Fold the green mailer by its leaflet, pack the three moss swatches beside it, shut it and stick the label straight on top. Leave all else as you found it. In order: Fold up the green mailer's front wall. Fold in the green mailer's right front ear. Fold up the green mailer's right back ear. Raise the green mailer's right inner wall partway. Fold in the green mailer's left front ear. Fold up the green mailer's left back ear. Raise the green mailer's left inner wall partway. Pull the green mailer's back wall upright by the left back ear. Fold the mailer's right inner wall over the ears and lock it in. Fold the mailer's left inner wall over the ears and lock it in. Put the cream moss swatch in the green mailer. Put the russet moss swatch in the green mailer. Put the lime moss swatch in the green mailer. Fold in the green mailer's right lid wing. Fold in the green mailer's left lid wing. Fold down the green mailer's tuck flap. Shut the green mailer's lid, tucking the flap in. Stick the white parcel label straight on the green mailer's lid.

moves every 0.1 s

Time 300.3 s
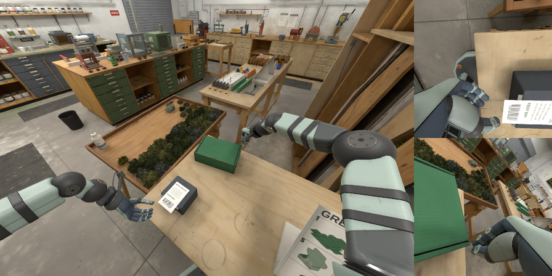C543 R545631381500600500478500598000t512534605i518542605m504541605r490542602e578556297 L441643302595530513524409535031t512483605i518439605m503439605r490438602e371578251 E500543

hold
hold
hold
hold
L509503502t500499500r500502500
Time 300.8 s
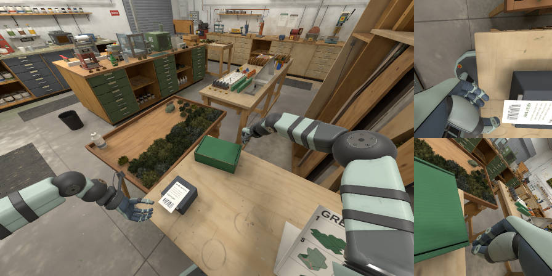C543 R545630382500600500478500598000t512534605i518542605m504541605r490542602e578556297 L441643303595530512524409535031t512483605i518439605m503439605r490438602e371578252 E500543

L516507505t501494499i499502500m501501500e506504516
L520509506t500498500i500501500e506505519
L519507505t500497499i500501500r500501500e505504518
L518505503t500493499i500504500m500502500
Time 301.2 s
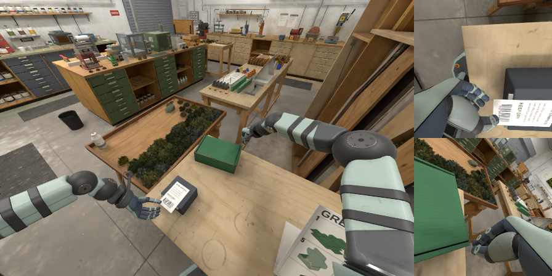C543 R545631382500600500478500598000t512534605i518542605m504541605r490542602e578556297 L448646305595530512524409535027t513479604i518440605m504440605r490440602e373579258 E500543

L516504501t501500500i499500500m500499500
L510503499t500503500i499500500m500501500
Lt500504501i500499500
hold
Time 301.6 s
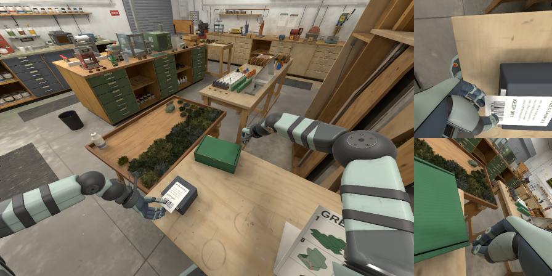C543 R545631381500600500478500598000t512534605i518542605m504541605r490542602e578556297 L452648305595530512524409535026t513480605i517441605m504441605r490441602e374580261 E500543

L500499499t500499500i501501500r500502500
Lt500496500i500505500m500504500r500505500
Lt500495500r500505500
L501499499t500495500i500505500m500504500r500505500
Lt500496500i500505500m500504500r500505500
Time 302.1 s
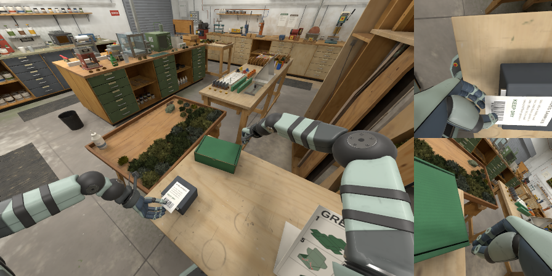C543 R545631382500600500478500598000t512534605i518542605m504541605r490542602e578556297 L452648305595530512524409535017t513475605i517446605m504445605r490446602e374580261 E500543

Lt500496500i500505500m500504500r500505500
Lt500496500i500505500m500504500r500505500
Lt500496500i500505500m500504500r500505500
Lt500495500i500505500m500504500r500505500
